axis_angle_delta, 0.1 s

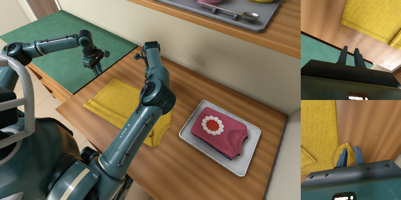R 608 -108 877, 9 1 -100, 97 23 9, 22. L 517 194 875, 1 0 -100, -99 -11 -1, 22. Base. Camera 95 -387 1492, 51 30 -81, 49 -87 -1

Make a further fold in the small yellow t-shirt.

right position: 0.0 -0.1 -0.1; rotation: 0.04 -0.10 0.99 0.2
left position: 0.1 -0.2 -0.1; rotation: 0.08 -0.10 -0.99 0.2
